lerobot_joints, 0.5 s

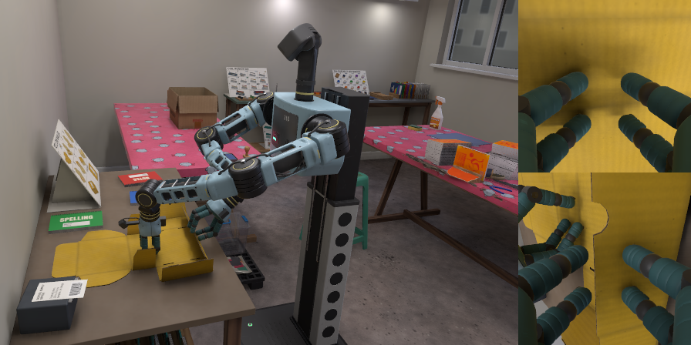R joints 63 6 -106 104 13 -94 -73, 423 53 76, 74 -1 -67, -67 0 -74, 24, tips 18 -19 131, 19 21 131, -19 21 132, -19 -18 131. L joints 70 9 -90 45 -89 64 -57, 572 33 23, 1 -26 -96, -1 -96 26, 23, tips 19 19 131, 19 -20 132, -19 -19 131, -19 19 131. Torso joints 693. Base. Camera 703 1252 729, -36 -87 -34, -93 36 6
{"right_j1.pos": 63.1, "right_j2.pos": 6.2, "right_j3.pos": -106.0, "right_j4.pos": 104.1, "right_j5.pos": 13.1, "right_j6.pos": -94.2, "right_j7.pos": -72.9, "right_grip.pos": 21, "right_thumb_x.pos": 18.5, "right_thumb_y.pos": -19.3, "right_thumb_z.pos": 131.4, "right_index_x.pos": 18.6, "right_index_y.pos": 20.9, "right_index_z.pos": 131.2, "right_middle_x.pos": -18.6, "right_middle_y.pos": 21.5, "right_middle_z.pos": 131.5, "right_ring_x.pos": -18.6, "right_ring_y.pos": -18.5, "right_ring_z.pos": 130.9, "left_j1.pos": 69.7, "left_j2.pos": 8.7, "left_j3.pos": -90.2, "left_j4.pos": 45.3, "left_j5.pos": -89.3, "left_j6.pos": 64.4, "left_j7.pos": -56.7, "left_grip.pos": 20, "left_thumb_x.pos": 18.6, "left_thumb_y.pos": 19.2, "left_thumb_z.pos": 130.9, "left_index_x.pos": 18.6, "left_index_y.pos": -19.7, "left_index_z.pos": 131.5, "left_middle_x.pos": -18.6, "left_middle_y.pos": -18.7, "left_middle_z.pos": 130.9, "left_ring_x.pos": -18.6, "left_ring_y.pos": 19.2, "left_ring_z.pos": 131.1, "t1.pos": 693.1, "forward.pos": 0.0, "left.pos": 0.0, "turn_left.pos": 0.0}

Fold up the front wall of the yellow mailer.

{"right_j1.pos": 63.1, "right_j2.pos": 6.3, "right_j3.pos": -104.8, "right_j4.pos": 95.9, "right_j5.pos": 15.0, "right_j6.pos": -86.0, "right_j7.pos": -75.9, "right_grip.pos": 21, "right_thumb_x.pos": 18.5, "right_thumb_y.pos": -20.9, "right_thumb_z.pos": 131.5, "right_index_x.pos": 18.6, "right_index_y.pos": 20.8, "right_index_z.pos": 130.9, "right_middle_x.pos": -18.6, "right_middle_y.pos": 16.5, "right_middle_z.pos": 130.1, "right_ring_x.pos": -18.6, "right_ring_y.pos": -20.1, "right_ring_z.pos": 130.9, "left_j1.pos": 68.2, "left_j2.pos": 7.6, "left_j3.pos": -89.8, "left_j4.pos": 42.3, "left_j5.pos": -88.7, "left_j6.pos": 63.5, "left_j7.pos": -59.2, "left_grip.pos": 26, "left_thumb_x.pos": 18.6, "left_thumb_y.pos": 19.3, "left_thumb_z.pos": 130.3, "left_index_x.pos": 18.6, "left_index_y.pos": -25.7, "left_index_z.pos": 133.3, "left_middle_x.pos": -18.6, "left_middle_y.pos": -42.6, "left_middle_z.pos": 133.9, "left_ring_x.pos": -18.6, "left_ring_y.pos": 19.4, "left_ring_z.pos": 131.4, "t1.pos": 692.1, "forward.pos": 0.0, "left.pos": 0.1, "turn_left.pos": 0.0}
